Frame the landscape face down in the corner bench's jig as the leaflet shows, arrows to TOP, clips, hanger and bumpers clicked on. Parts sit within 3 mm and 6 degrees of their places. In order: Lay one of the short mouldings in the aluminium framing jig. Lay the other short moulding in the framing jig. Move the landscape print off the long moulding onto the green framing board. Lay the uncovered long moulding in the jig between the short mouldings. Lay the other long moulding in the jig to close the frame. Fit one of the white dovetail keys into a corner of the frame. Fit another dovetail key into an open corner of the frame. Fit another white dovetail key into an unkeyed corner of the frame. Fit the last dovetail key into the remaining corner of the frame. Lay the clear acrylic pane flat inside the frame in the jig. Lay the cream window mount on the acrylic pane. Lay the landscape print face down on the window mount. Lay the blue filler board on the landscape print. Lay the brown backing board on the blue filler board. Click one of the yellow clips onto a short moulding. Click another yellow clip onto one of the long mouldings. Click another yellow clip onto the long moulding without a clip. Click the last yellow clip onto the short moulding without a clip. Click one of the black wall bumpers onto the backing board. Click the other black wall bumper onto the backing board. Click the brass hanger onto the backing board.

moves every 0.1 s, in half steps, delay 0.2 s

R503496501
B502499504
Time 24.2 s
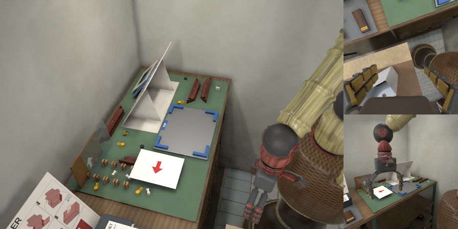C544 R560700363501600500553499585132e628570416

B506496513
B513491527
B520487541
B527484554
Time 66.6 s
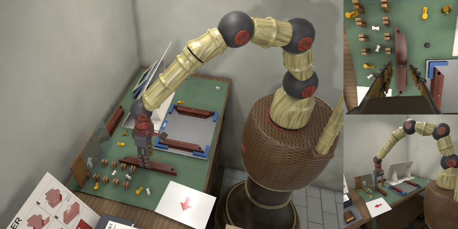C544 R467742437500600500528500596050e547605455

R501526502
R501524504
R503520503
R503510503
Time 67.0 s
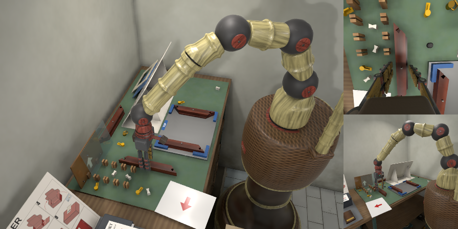C544 R467748437500600500528500596050e544608455

R503500501
hold
R503496501500500500460
R503496501500500500460
R501496502500500500460
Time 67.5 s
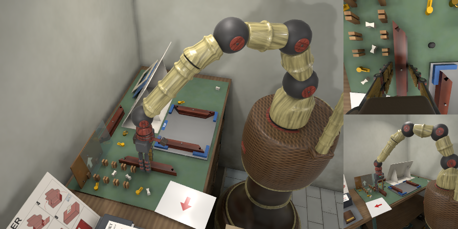C544 R467749437500600500528500596050e544609455

hold
hold
R503496503500500500460
R503496503500500500460
hold
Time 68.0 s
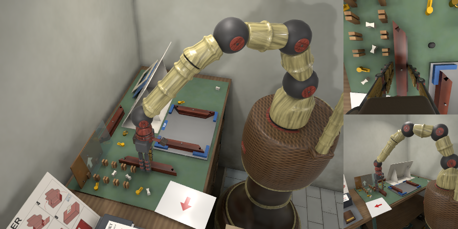C544 R467749437500600500528500596037e544609455

hold
hold
hold
hold
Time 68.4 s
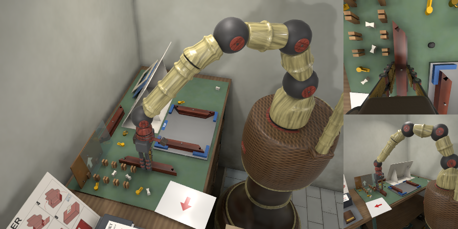C544 R467749437500600500528500596032e544609455

R506476504498498501500
R512452509498494501500
R526424518500484500500
R548418532502472499500
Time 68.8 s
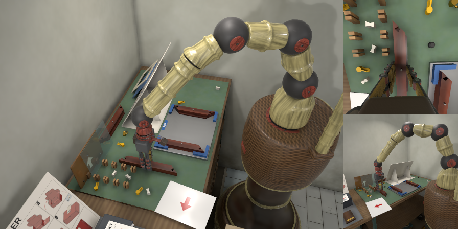C544 R467747437500600500527500596031e546606455

R571436549500456500500
R588464561499442498500
R599486568501436497500
R599494568501434497500
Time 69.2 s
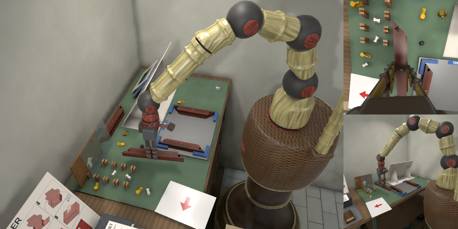C544 R478734444499600500504501600031e559594461

R599498568502434499500
R601498567502432499500
R602496569502432499500
R602498569503434497500e561480527
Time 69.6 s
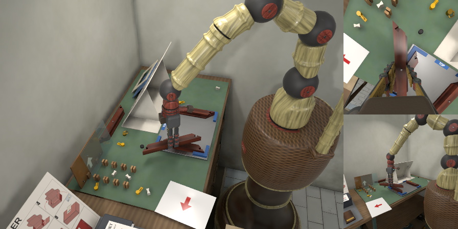C544 R497733457499600499459500591031e572587467

R600498570503434497500e562484524
R599498568501434497500
R594496566502436499500
R588500560502442499500
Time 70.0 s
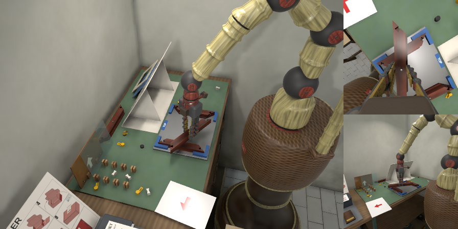C544 R517733471500600500422500563031e587583472

R568508546502456499500
R543518531501472497500
R521524516501486497500
R507524508
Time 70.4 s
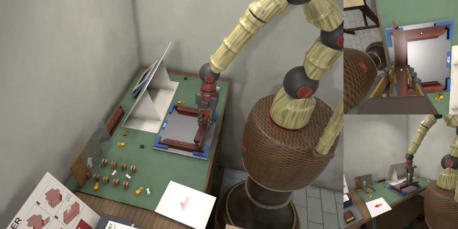C544 R533734481499600499405500532031e594581475

R503514501
hold
R503496501501500502500
hold
